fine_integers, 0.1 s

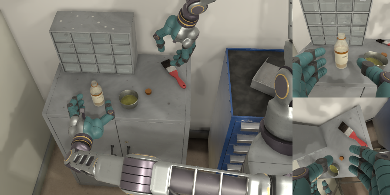R 481 -580 227, 29 -17 -94, -89 31 -33, 50, tips 0 -41 232, 37 38 234, 0 38 234, -37 38 234. L 823 -355 82, 5 -97 -24, -100 -5 0, 99, tips 0 65 232, 37 -62 235, 0 -62 235, -37 -62 234. Camera 414 536 1317, 11 -61 -79, -99 -11 -5
48134,-57996,22728,-17099,24199,-4655,5042,0,-4093,23156,3685,3768,23426,0,3779,23411,-3685,3767,23425,82274,-35541,8159,14290,-13590,11230,9929,0,6523,23211,3685,-6239,23451,0,-6236,23482,-3685,-6249,23429

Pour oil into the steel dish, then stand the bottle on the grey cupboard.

48099,-58019,22736,-17098,24195,-4665,5014,0,-4094,23167,3685,3784,23421,0,3783,23402,-3685,3782,23420,82084,-32260,10292,14900,-14317,10438,10014,0,6501,23214,3685,-6281,23455,0,-6278,23485,-3685,-6292,23432
